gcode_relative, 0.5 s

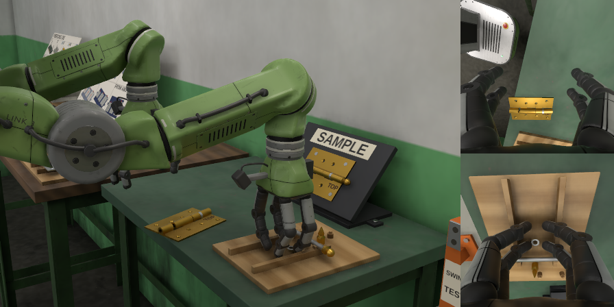R 527 -262 26, 0 0 -100, 3 100 0, 14, tips 18 -15 147, 18 15 146, -18 15 146, -18 -17 147. L 431 70 71, 0 0 -100, 96 28 0, 104, tips 18 60 147, 18 -60 147, -18 -60 147, -18 60 147. Base. Camera 25 -913 415, 50 82 -28, 85 -53 0

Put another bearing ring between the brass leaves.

T1 G91 G1 X-0.4 Y-3.2 Z-0.4 A0.0 B0.0 C0.0 S14.9
T2 G91 G1 X0.0 Y0.0 Z0.0 A0.0 B0.0 C0.0 S104.6
